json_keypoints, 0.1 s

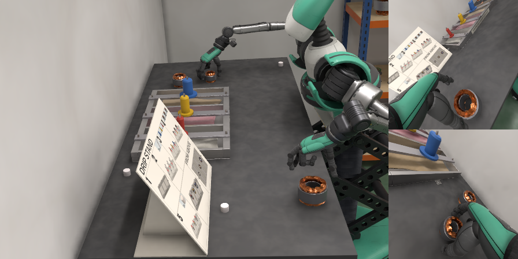R 491 -476 28, 1 -1 -100, 94 35 1, 74, tips 15 2 124, 24 91 125, 6 92 126, -10 40 66, -22 39 60. L 238 515 107, 1 0 -100, -87 49 -1, 96, tips 15 12 123, 24 -104 125, 6 -106 125, -10 -41 66, -22 -39 60. Base. Camera 539 1632 845, 2 -89 -46, -100 1 -7
{"right": {"points": [490.1, -475.3, 148.2, 447.0, -492.3, 27.9, 535.2, -459.6, 28.5], "thumb": [15.0, 2.5, 124.1], "index": [23.7, 91.4, 125.5], "middle": [6.3, 91.6, 125.5], "ring": [-10.0, 40.4, 65.6], "little": [-21.6, 38.7, 59.7]}, "left": {"points": [236.7, 515.1, 227.5, 187.4, 543.1, 106.8, 288.6, 486.5, 108.1], "thumb": [14.8, 12.4, 122.9], "index": [23.7, -104.5, 124.7], "middle": [6.3, -106.0, 125.3], "ring": [-10.2, -40.6, 66.0], "little": [-21.7, -38.7, 59.9]}, "base": [0.0, 0.0, 0.000]}

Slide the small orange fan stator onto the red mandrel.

{"right": {"points": [490.3, -474.8, 148.0, 450.7, -490.5, 27.8, 531.9, -460.4, 28.3], "thumb": [15.0, 7.5, 124.1], "index": [23.7, 89.3, 125.5], "middle": [6.3, 88.6, 125.0], "ring": [-10.0, 40.3, 65.2], "little": [-21.3, 38.6, 59.7]}, "left": {"points": [236.7, 515.2, 227.5, 187.5, 543.0, 106.9, 288.5, 486.6, 108.1], "thumb": [14.9, 11.7, 123.3], "index": [23.9, -105.1, 124.2], "middle": [6.3, -105.4, 125.2], "ring": [-10.2, -40.7, 66.1], "little": [-21.4, -38.6, 59.9]}}
